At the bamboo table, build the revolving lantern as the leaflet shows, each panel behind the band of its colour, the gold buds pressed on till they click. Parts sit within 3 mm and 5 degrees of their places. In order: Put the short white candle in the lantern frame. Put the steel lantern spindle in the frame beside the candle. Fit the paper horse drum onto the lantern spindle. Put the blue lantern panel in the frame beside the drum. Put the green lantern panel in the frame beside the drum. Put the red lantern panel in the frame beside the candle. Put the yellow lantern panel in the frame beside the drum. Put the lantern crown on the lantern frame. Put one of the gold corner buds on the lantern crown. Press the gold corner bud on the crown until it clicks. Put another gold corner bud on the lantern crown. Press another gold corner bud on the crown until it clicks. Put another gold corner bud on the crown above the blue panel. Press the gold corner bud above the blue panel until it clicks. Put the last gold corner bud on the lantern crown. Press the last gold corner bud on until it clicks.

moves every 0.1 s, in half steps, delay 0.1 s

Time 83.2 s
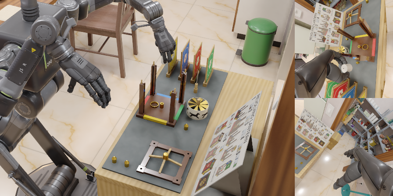C541 R463692477500600500594500465096t515488623i521606624m504606625r487607622l472604602e395704465 L525765634517594528459480589025t515473625i524432625m506434625r490458558l479459552e472722710

L465470401500512500500e556498447
L465494401498512498500e552502446
L472542426498508500500
L481578451498506500500
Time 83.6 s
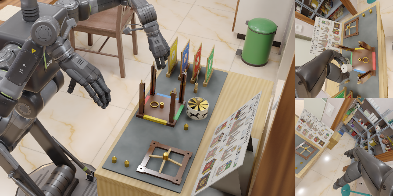C541 R463693477500600500594500465096t515488623i521606624m504606625r487607622l472604602e395704465 L518765615519594527466481592025t515473625i524432625m506434625r490458558l479459552e483723699

L489598478
L495598495
L498594502
L498592502
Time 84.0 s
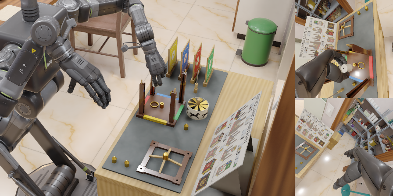C541 R463693477500600500594500465096t515488623i521606624m504606625r487607622l472604602e395704465 L517785612519595526467481593025t515473625i524432625m506434625r490458558l479459552e483731698

L498590502
L498586502e498528492
L498566500
L500542500
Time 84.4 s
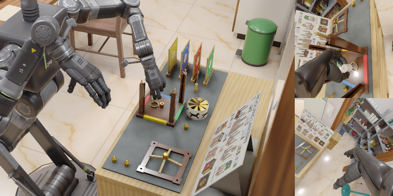C541 R463693477500600500594500465096t515488623i521606624m504606625r487607622l472604602e395704465 L517803612519595526468481593025t515473625i524432625m506434625r490458558l479459552e483737696

L498524500
hold
L498500502
hold
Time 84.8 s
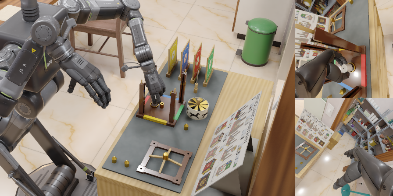C541 R463693477500600500594500465096t515488623i521606624m504606625r487607622l472604602e395704465 L517806612519595526468481593025t515473625i524432625m506434625r490458558l479459552e483739696

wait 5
L498498502
hold
hold
hold
L498504500500500502500
L498510500501500504500
L498516500
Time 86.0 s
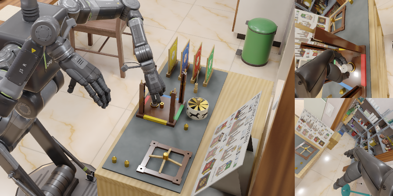C541 R463693477500600500594500465096t515488623i521606624m504606625r487607622l472604602e395704465 L517807612518595526468481593025t515473625i524432625m506434625r490458558l479459552e483739696

L498516500
L500512502
L500504502
hold
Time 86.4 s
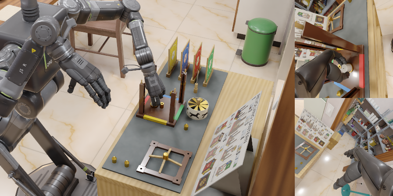C541 R463693477500600500594500465096t515488623i521606624m504606625r487607622l472604602e395704465 L517810612517595526468480593025t515473625i524432625m506434625r490458558l479459552e483740695

hold
L498500500t500496499i500502500m500502500
Lt501500500i500500501m500501500
Lt500501500i500499500m500499500
Lt500501500i500498500m500498500
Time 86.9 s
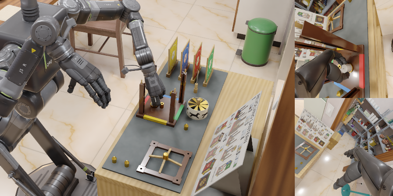C541 R463693477500600500594500465096t515488623i521606624m504606625r487607622l472604602e395704465 L517810612518595526468480593027t516475625i524432626m506434625r490458558l479459552e483740695

Lt500502500i500497500m500497500
Lt500503500i500497500m500497500
Lt500507500i500493500m500493500r500500502l500501502
Li500496500r500501504l500502503
Ll501502503
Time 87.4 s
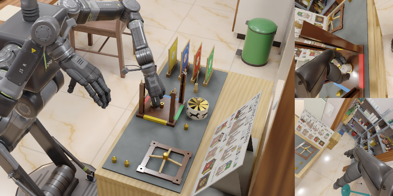C541 R463693477500600500594500465096t515488623i521606624m504606625r487607622l472604602e395704465 L517810612517595526468480593040t515480625i524425626m506427625r490459560l479460554e483740695

Lm500498500r500500504l501502503
L498494502t500497500i500502500m500501500r500500505l500500504
L498478502t500492499i499504499m500503499r500500503
L500458502t500497500i500502500m500502500r500501502
